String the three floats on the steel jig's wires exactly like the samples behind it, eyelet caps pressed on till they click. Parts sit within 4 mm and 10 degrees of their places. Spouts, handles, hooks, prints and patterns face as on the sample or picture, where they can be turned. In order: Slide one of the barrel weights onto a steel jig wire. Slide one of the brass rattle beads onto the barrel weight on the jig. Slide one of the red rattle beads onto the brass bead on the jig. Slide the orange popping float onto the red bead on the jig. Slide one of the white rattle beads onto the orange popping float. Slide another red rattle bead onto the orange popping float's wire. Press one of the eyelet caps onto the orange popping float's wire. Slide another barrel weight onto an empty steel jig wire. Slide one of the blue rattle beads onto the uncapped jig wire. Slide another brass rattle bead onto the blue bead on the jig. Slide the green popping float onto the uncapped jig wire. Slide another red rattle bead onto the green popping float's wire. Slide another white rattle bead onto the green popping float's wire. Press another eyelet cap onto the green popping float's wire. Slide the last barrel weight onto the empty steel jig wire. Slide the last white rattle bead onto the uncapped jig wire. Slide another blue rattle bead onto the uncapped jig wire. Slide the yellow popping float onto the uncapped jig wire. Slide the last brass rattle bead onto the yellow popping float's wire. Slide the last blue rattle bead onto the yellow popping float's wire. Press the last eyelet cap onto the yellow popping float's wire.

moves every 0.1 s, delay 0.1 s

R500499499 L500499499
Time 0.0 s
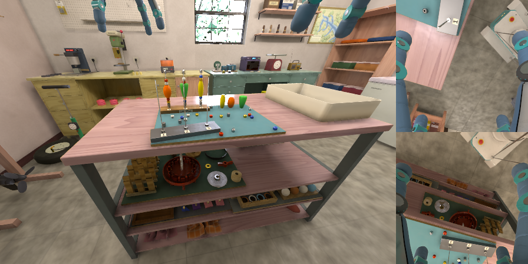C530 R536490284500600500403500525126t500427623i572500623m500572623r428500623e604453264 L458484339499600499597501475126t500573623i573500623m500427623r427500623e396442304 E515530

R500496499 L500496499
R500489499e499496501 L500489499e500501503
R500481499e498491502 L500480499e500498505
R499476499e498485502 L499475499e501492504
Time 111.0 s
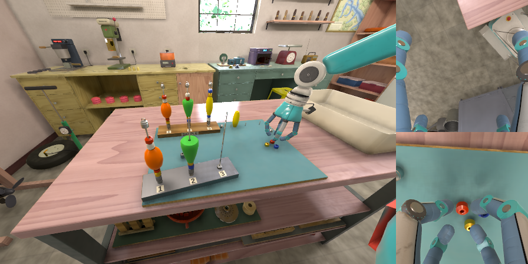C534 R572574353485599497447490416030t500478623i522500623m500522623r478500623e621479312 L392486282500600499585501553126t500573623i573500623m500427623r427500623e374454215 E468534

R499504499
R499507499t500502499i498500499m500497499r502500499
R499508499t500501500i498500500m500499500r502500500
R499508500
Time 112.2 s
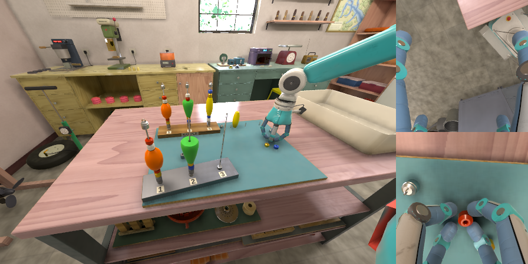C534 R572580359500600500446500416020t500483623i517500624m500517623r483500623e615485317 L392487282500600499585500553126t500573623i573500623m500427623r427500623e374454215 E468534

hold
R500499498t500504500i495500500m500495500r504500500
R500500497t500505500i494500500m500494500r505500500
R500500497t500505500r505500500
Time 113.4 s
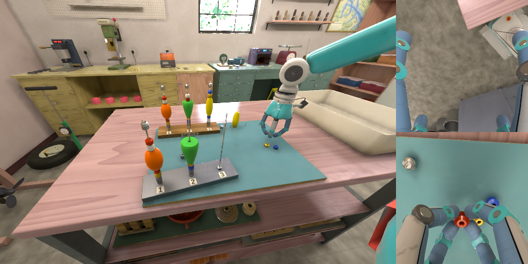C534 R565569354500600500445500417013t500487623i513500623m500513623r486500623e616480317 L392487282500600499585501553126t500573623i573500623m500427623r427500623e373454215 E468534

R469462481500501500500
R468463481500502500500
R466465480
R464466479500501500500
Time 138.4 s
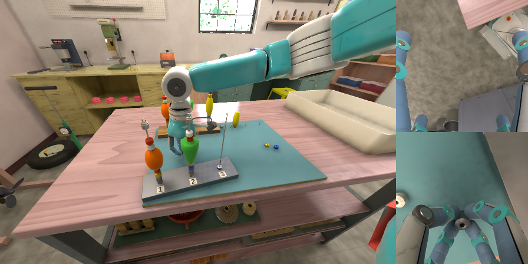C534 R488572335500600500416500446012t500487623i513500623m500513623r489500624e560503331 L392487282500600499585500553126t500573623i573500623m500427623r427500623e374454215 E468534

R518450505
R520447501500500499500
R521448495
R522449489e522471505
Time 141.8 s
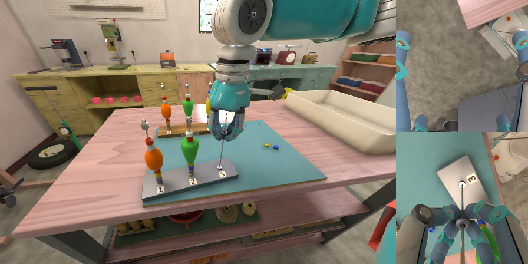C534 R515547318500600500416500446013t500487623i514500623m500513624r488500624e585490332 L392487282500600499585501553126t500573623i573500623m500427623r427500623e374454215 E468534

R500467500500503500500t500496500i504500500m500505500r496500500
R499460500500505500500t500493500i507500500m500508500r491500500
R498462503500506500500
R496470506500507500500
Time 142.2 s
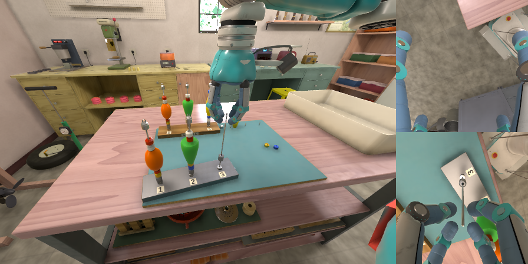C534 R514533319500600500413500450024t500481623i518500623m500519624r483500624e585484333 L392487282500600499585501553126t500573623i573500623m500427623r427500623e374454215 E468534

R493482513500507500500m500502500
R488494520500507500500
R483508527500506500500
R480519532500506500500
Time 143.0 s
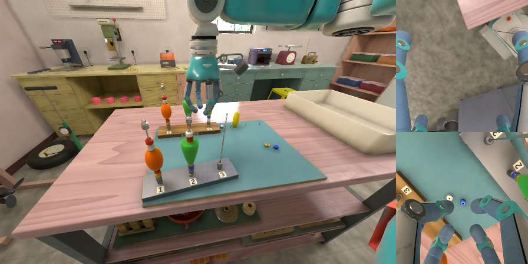C534 R501541340501600500405500469029t500479623i522500623m500522624r478500624e574487335 L392487282500600499585501553126t500573623i573500623m500427623r427500623e374454215 E468534

R486543522501506501500e482519497
R488545519501506500500
R492544514500507500500
R495541508500507500500
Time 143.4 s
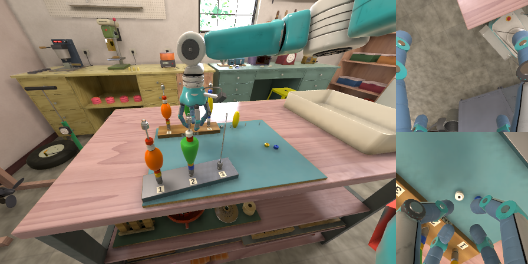C534 R495561350501600500403501478029t500479623i522500623m500522624r478500624e566495334 L392487282500600499585501553126t500573623i573500623m500427623r427500623e374454215 E468534

R497531504501505501500
R499521501501503501500
R500510500
R500503499500501500500
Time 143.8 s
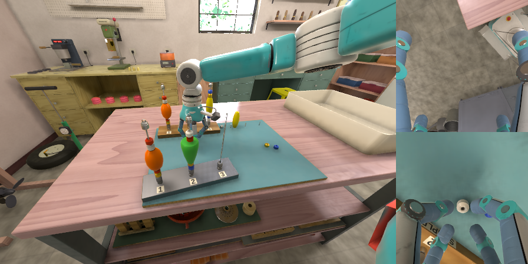C534 R494574352500600500401500484029t500479623i522500623m500522624r478500624e562503331 L392487282500600499585501553126t500573623i573500623m500427623r427500623e374454215 E468534

hold
hold
R501505499t500503501i495500500m500495500r506500500
R501512499t500504501i494500500m500494500
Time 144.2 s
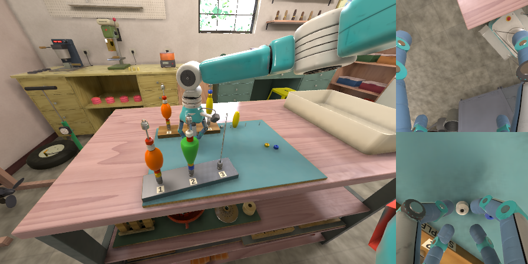C534 R494575352500600500401500485029t500479623i521500623m500521624r479500624e561504331 L392487282500600499585501553126t500573623i573500623m500427623r427500623e374454215 E468534

R501513499m500494499r507500499
R501509499t500506499i494500499m500493499r507500499
Rt500506500i494500500m500494500r506500500
Ri494500500m500495500r505500500
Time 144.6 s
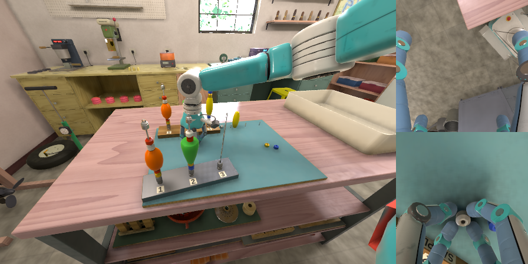C534 R495580352500600500401500485017t500484623i515500623m500515623r486500623e561506330 L392487282500600499585501553126t500573623i573500623m500427623r427500623e374454215 E468534

Rt500505500i495500500m500495500
Rt500501499i498500498m500498498r503500498
R500495499m500498498
R500491499
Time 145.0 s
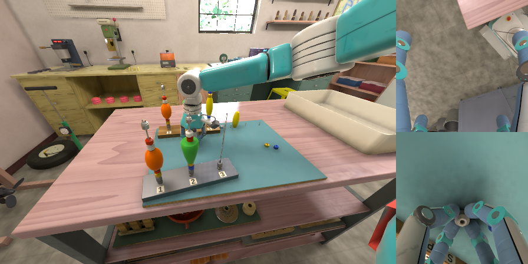C534 R494579351500600500401500485013t500486624i514500624m500513623r487500624e561506330 L392487282500600499585501553126t500573623i573500623m500427623r427500623e374454215 E468534

R501485498500498500500i498500499r502500499
R503480496500496500500
R506471492500495500500
R508463487500493500500
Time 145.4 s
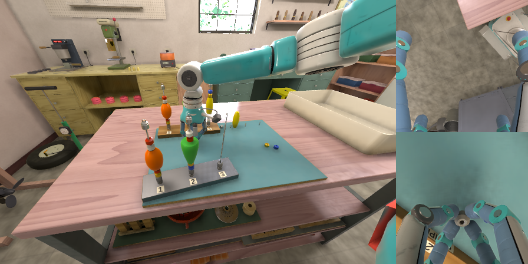C534 R496571350500600500402500480013t500486623i514500623m500513623r487500623e564502331 L392487282500600499585501553126t500573623i573500623m500427623r427500623e374454215 E468534

R510458484500492500500e517477508
R511455481500492500500
R513455479500492500500
R514456478500492500500
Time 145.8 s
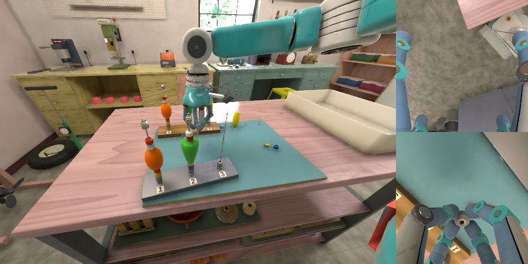C534 R500553342500600500405500468013t500486623i514500623m500513623r487500623e572492334 L392487282500600499585500553126t500573623i573500623m500427623r427500623e374454215 E468534

R514457477500492500500
R515459476499492500500
R516460474499492499500
R517463472500493499500
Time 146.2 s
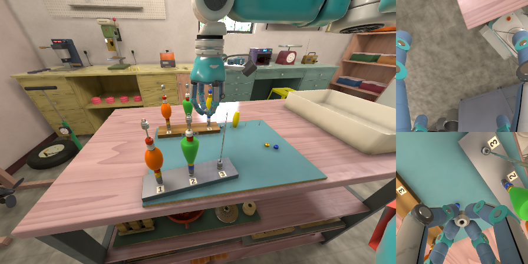C534 R506537333500600500409500458013t500486623i514500623m500513623r487500623e578485335 L392487282500600499585500553126t500573623i573500623m500427623r427500623e374454215 E468534

R517471471500493500500m500499500
R517480473499492500500
R514491478499493500500
R510499484500496500500m500498499
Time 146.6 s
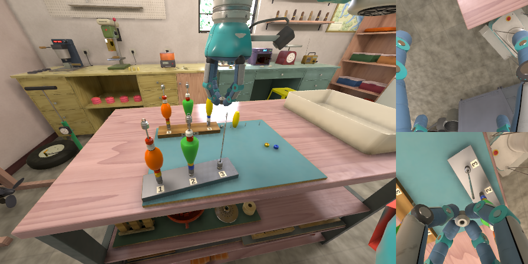C534 R513526320500600500415500447014t500486623i514500623m500514624r487500623e584478334 L392487282500600499585501553126t500573623i573500623m500427623r427500623e374454215 E468534

R505502491500498500500
hold
hold
hold
hold
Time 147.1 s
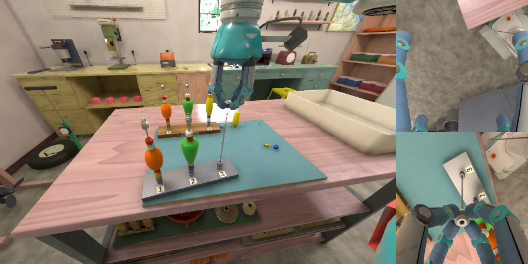C534 R515527318500600500416500446014t500486623i514500623m500513623r487500623e585479334 L392487282500600499585501553126t500573623i573500623m500427623r427500623e374454215 E468534

R501502499
R501506499
R501508499
R500508499
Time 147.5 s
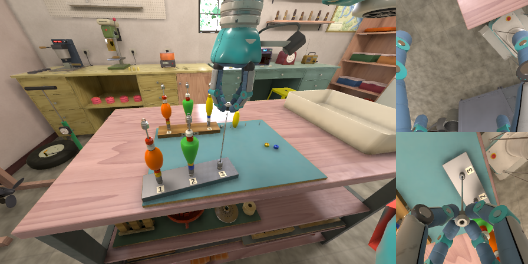C534 R515530318500600500416500446014t500486623i514500623m500513623r487500623e585480334 L392487282500600499585501553126t500573623i573500623m500427623r427500623e374454215 E468534

R500512499
R501518499
R501525500
R501529499
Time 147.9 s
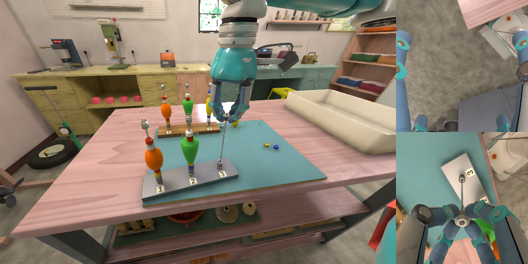C534 R515536318500600500416500446014t500486623i514500623m500513623r487500623e586483333 L392487282500600499585500553126t500573623i573500623m500427623r427500623e374454215 E468534

R501527499
R500520499
R500510499
hold
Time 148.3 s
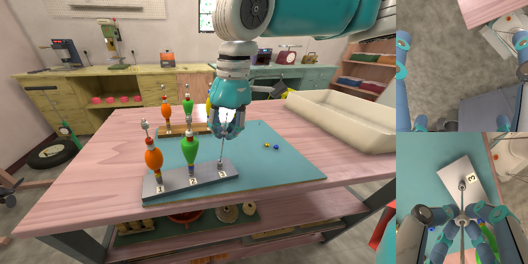C534 R515547318500600500416500446014t500486623i514500623m500513623r487500623e586490332 L392487282500600499585501553126t500573623i573500623m500427623r427500623e374454215 E468534

R501499499
hold
Ri498500499r501500499
R500499500t500501500i499500500m500499500r501500500
R500498500t500499500i501500500m500501500r499500500
R500490499t500498500i503500500m500502500r498500500
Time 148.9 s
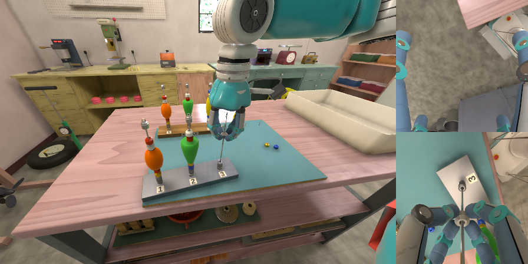C534 R515547318500600500416500446014t500486623i514500624m500514623r487500624e586490332 L392487282500600499585501553126t500573623i573500623m500427623r427500623e374454215 E468534

R501480499t500496500i504500500m500504500r496500500
R501468499t500495500i505500500m500505500r495500500
R500460500t500494500i506500500m500507500r493500500
R497462502
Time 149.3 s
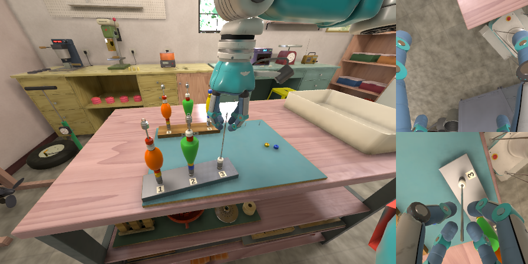C534 R515535318500600500416500446024t500481623i519500623m500518623r482500623e586483333 L392487282500600499585501553126t500573623i573500623m500427623r427500623e374454215 E468534

R494470505
R490482511
R484494516
R477508522
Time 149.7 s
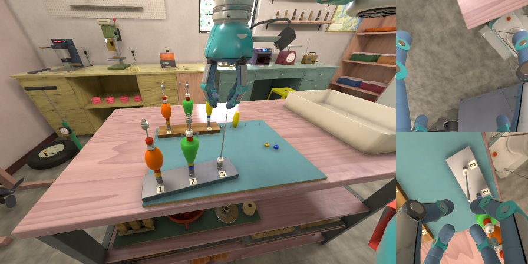C534 R510527323500600500416500446030t500479623i522500623m500522623r479500623e581480335 L392487282500600499585501553126t500573623i573500623m500427623r427500623e374454215 E468534

R473520526
R473529527
R474534525
R477539522
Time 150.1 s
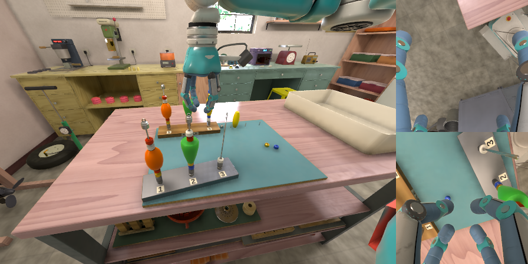C534 R500537333500600500416500446030t500479623i522500623m500522623r479500623e573484336 L392487282500600499585501553126t500573623i573500623m500427623r427500623e374454215 E468534

R479542520e478518497
R482544518
R484544515
R489544511
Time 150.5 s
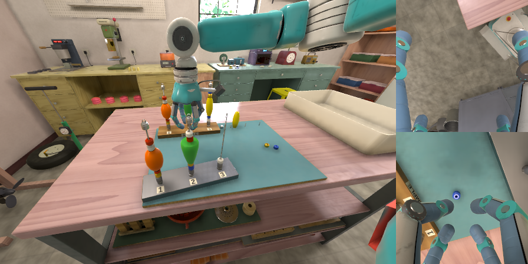C534 R490559343500600500416500446030t500479623i522500623m500522623r479500623e561496334 L392487282500600499585500553126t500573623i573500623m500427623r427500623e374454215 E468534

R493541507
R496532503
R499522501
R500510500
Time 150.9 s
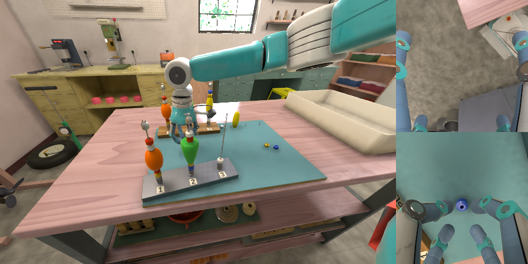C534 R488573345500600500416500446030t500479623i522500623m500522623r479500623e557502331 L392487282500600499585501553126t500573623i573500623m500427623r427500623e374454215 E468534

hold
hold
hold
R500505499t500505500i495500500m500495500r506500500
R500512499
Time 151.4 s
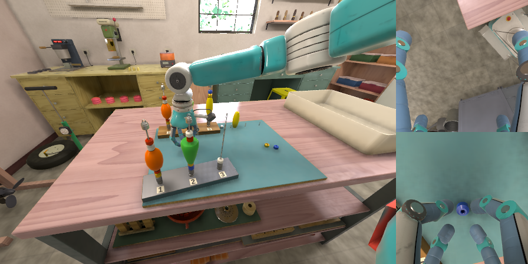C534 R488574345500600500416500446030t500479623i522500623m500522623r479500623e556504331 L392487282500600499585501553126t500573623i573500623m500427623r427500623e374454215 E468534

R500513498t500505500i494500500m500495500
R500509499t500505500i494500500m500494500r506500500
R500504499t500505500i494500500m500494500r506500500
Rt500505500i494500500m500494500r506500500
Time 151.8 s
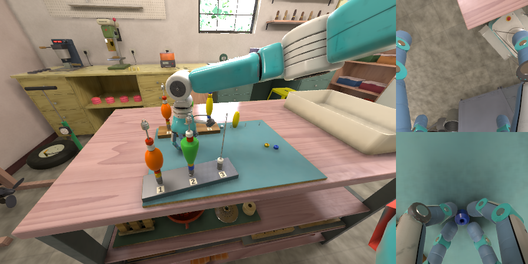C534 R487580345500600500416500446019t500484623i516500624m500517623r484500624e555506329 L392487282500600499585501553126t500573623i573500623m500427623r427500623e374454215 E468534

R501499499t500505500i494500500m500494500r507500500
R501499499t500502499i497500498m500497498r504500498
R501496499
R501492499
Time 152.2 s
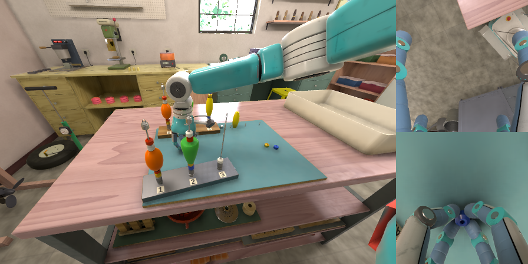C534 R487580345500600500416500446013t500487624i513500624m500514624r487500625e555506329 L392487282500600499585500553126t500573623i573500623m500427623r427500623e374454215 E468534

R502485498r502500498
R504479496
R507471493
R510463490
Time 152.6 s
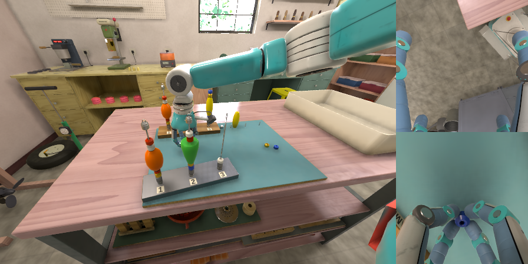C534 R488575344500600500416500446013t500487623i513500623m500514623r487500624e557504330 L392487282500600499585500553126t500573623i573500623m500427623r427500623e374454215 E468534

R513457487
R515455485e519477508
R517455483e519476507
R518456482
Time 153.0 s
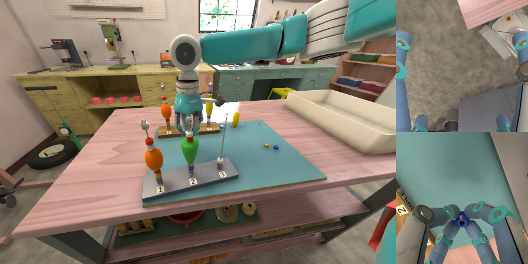C534 R494555339500600501416500446013t500487623i513500623m500514623r487500623e567493334 L392487282500600499585501553126t500573623i573500623m500427623r427500623e374454215 E468534

R520457481
R521459480
R522460478
R523463477
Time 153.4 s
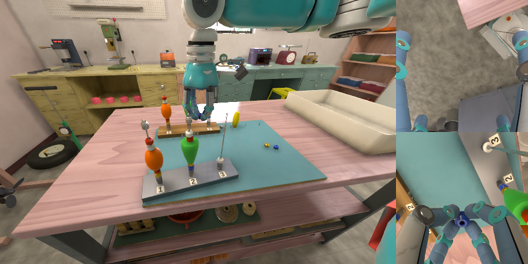C534 R502539331500600501416500446013t500487623i513500623m500514623r487500623e574486335 L392487282500600499585501553126t500573623i573500623m500427623r427500623e374454215 E468534

R523471477
R522480478
R518491482
R514499487
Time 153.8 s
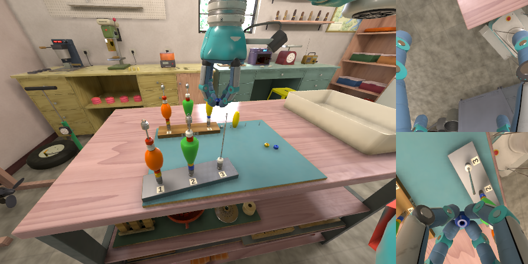C534 R512527321500600501416500446013t500487623i513500623m500514623r487500623e584479334 L392487282500600499585500553126t500573623i573500623m500427623r427500623e374454215 E468534

R507501493
R502500497
hold
hold
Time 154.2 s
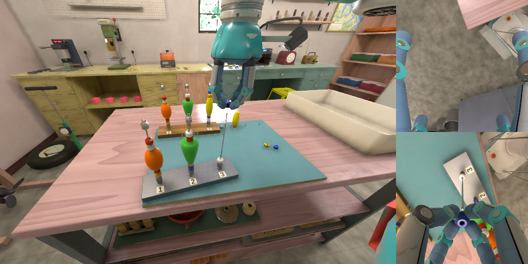C534 R515527318500600500416500446013t500487623i513500623m500514623r487500623e585479334 L392487282500600499585501553126t500573623i573500623m500427623r427500623e374454215 E468534

R501503500
R501507500
R501508499
R500509499
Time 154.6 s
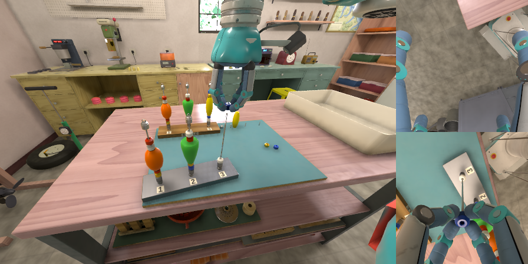C534 R515530318500600500416500446013t500487623i513500623m500514623r487500623e586481334 L392487282500600499585501553126t500573623i573500623m500427623r427500623e374454215 E468534

R500512499
R501517499
R501525499
R500529499
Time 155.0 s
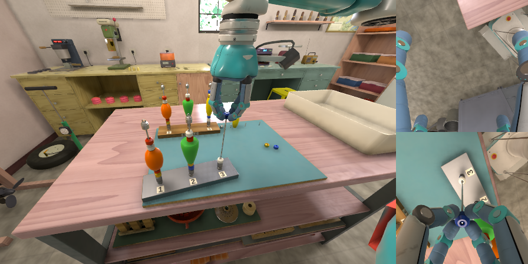C534 R515536318500600500416500446013t500487623i513500623m500514623r487500623e586485333 L392487282500600499585500553126t500573623i573500623m500427623r427500623e374454215 E468534

R500527499
R501520499
R501510499
hold
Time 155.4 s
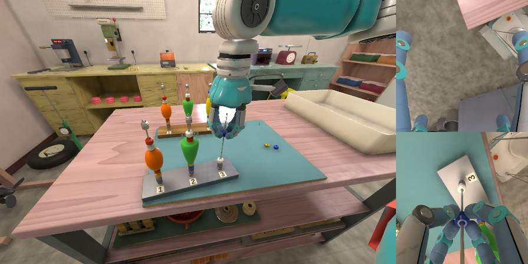C534 R515547318500600500416500446013t500487623i513500623m500514623r487500623e586490332 L392487282500600499585501553126t500573623i573500623m500427623r427500623e374454215 E468534

R500499499
hold
Rt500501499i499500499m500498499
R501499499i499500500m500499500r501500500
R501498499t500499500i501500500m500501500r499500500
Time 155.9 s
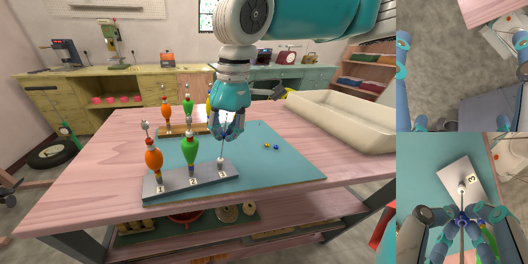C534 R515548318500600500416500446014t500487623i514500623m500514623r487500623e586490332 L392487282500600499585501553126t500573623i573500623m500427623r427500623e374454215 E468534

R500490500t500498500i502500500m500502500r497500500
R500479500t500496500i504500500m500504500r496500500
R500468499t500495500i505500500m500505500r495500500
R501463500t500488500i512500500m500512500r488500500
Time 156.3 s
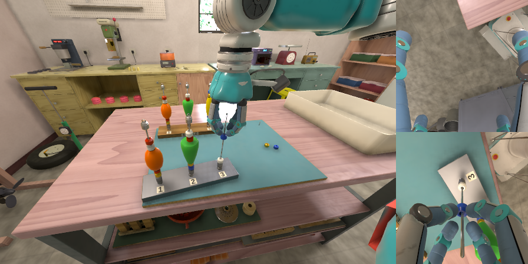C534 R515540318500600500416500446020t500483623i517500623m500517623r484500624e586486333 L392487282500600499585501553126t500573623i573500623m500427623r427500623e374454215 E468534

R504470506t500486500i514500500m500514500r485500500
R507480514
R512492528m500507500
R516500539r497500500
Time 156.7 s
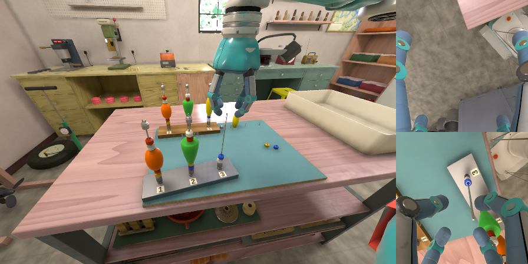C534 R517531323500600500416500446045t500471623i528500623m500529623r471500624e588481333 L392487282500600499585500553126t500573623i573500623m500427623r427500623e374454215 E468534

R519507545
R521511548500500500500
R521515548
R521517548
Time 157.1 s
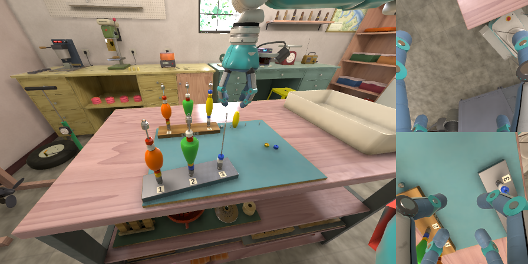C534 R526536346500600500416500446048t500469623i530500623m500531623r469500624e597479330 L392487282500600499585500553126t500573623i573500623m500427623r427500623e374454215 E468534

R520519546
R519520545
R519523544e494507502
R518525543
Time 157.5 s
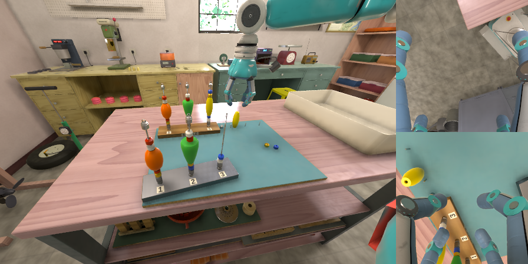C534 R534545366500600499416499446048t500469623i530500623m500531623r469500624e596482329 L392487282500600499585500553126t500573623i573500623m500427623r427500623e374454215 E468534

R517526540
R515527534
R511523525
R507516515
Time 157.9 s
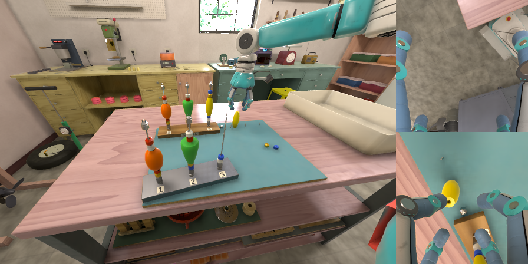C534 R540556380500600499416500446048t500469623i530500623m500531623r469500624e592487330 L392487282500600499585501553126t500573623i573500623m500427623r427500623e374454215 E468534

R504507507
hold
hold
hold
R500510499t500505500i495500500m500494500r506500500
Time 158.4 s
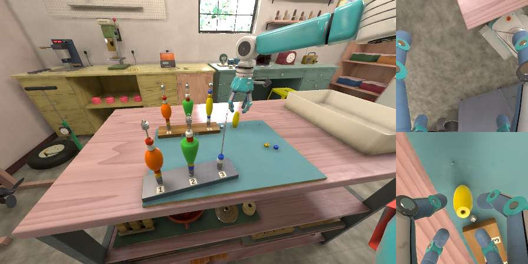C534 R541559383500600500416500446048t500469623i530500623m500531623r469500624e589489331 L392487282500600499585501553126t500573623i573500623m500427623r427500623e374454215 E468534

R500521498
R500524498t500505500i495500500r506500500
R500521499t500505500i495500500m500494500r506500500
R500517498t500505500i495500500m500494500r506500500
